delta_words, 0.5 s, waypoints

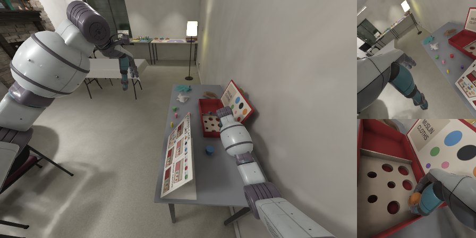R 359 685 663, 5 100 -4, 67 -1 74, 37, tips 22 27 153, 30 85 155, 6 85 154. L -236 244 566, 0 100 0, -5 0 -100, 119, tips 21 13 152, 30 -130 154, 6 -130 154. Base. Head 3 41. Camera 741, 0 66 75, 100 0 0

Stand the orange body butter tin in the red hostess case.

R down 6 close 15t501512498i500493498m500496499 L down 1 B500500500
